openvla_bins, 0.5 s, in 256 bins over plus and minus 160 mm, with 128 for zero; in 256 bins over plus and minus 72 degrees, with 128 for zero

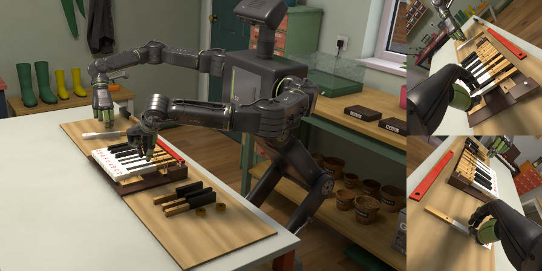R -364 -41 1614, -3 92 38, 33 37 -87, 1, tips 16 41 121, 23 57 124, 6 58 123, -10 40 63, -21 39 57. L -175 60 1287, -7 90 44, 51 41 -76, 16, tips 15 -31 124, 23 -62 125, 6 -62 125, -10 -42 57, -22 -42 51. Base. Camera 675, 4 -92 -40

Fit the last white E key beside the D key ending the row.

128 131 129 128 128 128 42 128 123 130 128 131 129 128 131 129 128 128 129 128 128 129 178 156 49 140 115 129 51 128 128 128 128 128 128 129 127 128 128 129 133 129 130 132 128 128 128
